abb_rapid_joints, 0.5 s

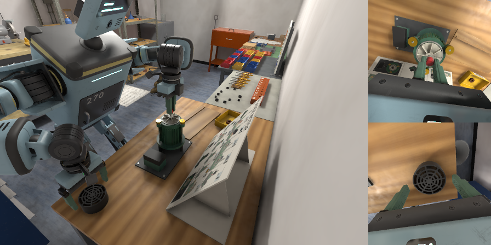R joints 134 73 -110 122 -90 83 -132, 418 -359 64, 0 0 -100, 0 -100 0, 103. L joints 131 10 -83 84 -79 99 -105, 501 -3 208, 0 -1 -100, 0 100 -1, 17. Torso joints 377. Base. Camera 821 -518 579, -37 73 -58, 88 47 4
T_ROB_R: MoveAbsJ [134.1,73.5,-110.0,121.8,-89.7,82.9,-132.5], vmax, fine, tool0;
T_ROB_R: g_MoveTo 103.3;
T_ROB_L: MoveAbsJ [130.6,10.4,-83.0,83.8,-79.3,99.5,-104.9], vmax, fine, tool0;
T_ROB_L: g_MoveTo 17.1;
Set_torso [377.0];
Set_base [0.0,0.0,0.0];

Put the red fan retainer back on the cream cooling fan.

T_ROB_R: MoveAbsJ [130.4,72.7,-111.2,120.9,-92.8,79.3,-132.1], vmax, fine, tool0;
T_ROB_L: MoveAbsJ [128.2,10.8,-84.3,85.2,-81.3,97.4,-104.5], vmax, fine, tool0;
T_ROB_L: g_MoveTo 6.8;
Set_base [-0.1,-0.2,0.0];
